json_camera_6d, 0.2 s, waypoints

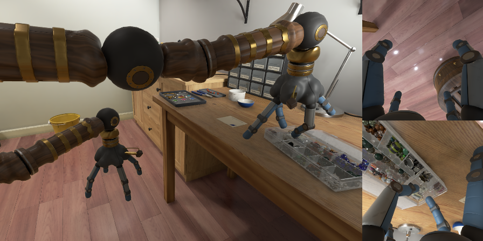R 337 23 629, 14 83 53, -24 -49 84, 31, tips 0 -26 179, 145 0 159, 0 25 179, -146 0 158. L -272 256 840, -2 93 37, 65 29 -70, 195, tips 0 110 179, 110 0 179, 0 -110 179, -110 0 179. Camera 1051, 1 -93 -37
{"right": {"position": [0.337, 0.023, 0.629], "rotation": [-0.961, 0.245, -0.131, -0.240, -0.494, 0.836], "gripper": 0.031, "thumb": [0.000, -0.026, 0.179], "index": [0.145, 0.000, 0.159], "middle": [0.000, 0.025, 0.179], "ring": [-0.146, 0.000, 0.158]}, "left": {"position": [-0.272, 0.256, 0.840], "rotation": [0.763, -0.229, 0.605, 0.646, 0.294, -0.704], "gripper": 0.195, "thumb": [0.000, 0.110, 0.179], "index": [0.110, 0.000, 0.179], "middle": [0.000, -0.110, 0.179], "ring": [-0.110, 0.000, 0.179]}}

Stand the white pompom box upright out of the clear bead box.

{"right": {"position": [0.337, 0.029, 0.631], "rotation": [-0.961, 0.246, -0.126, -0.238, -0.503, 0.831], "gripper": 0.031, "thumb": [0.000, -0.025, 0.179], "index": [0.146, 0.000, 0.158], "middle": [0.000, 0.026, 0.179], "ring": [-0.146, 0.000, 0.158]}, "left": {"position": [-0.271, 0.256, 0.840], "rotation": [0.763, -0.230, 0.604, 0.647, 0.294, -0.704], "gripper": 0.195, "thumb": [0.000, 0.110, 0.179], "index": [0.110, 0.000, 0.179], "middle": [0.000, -0.110, 0.179], "ring": [-0.110, 0.000, 0.179]}}
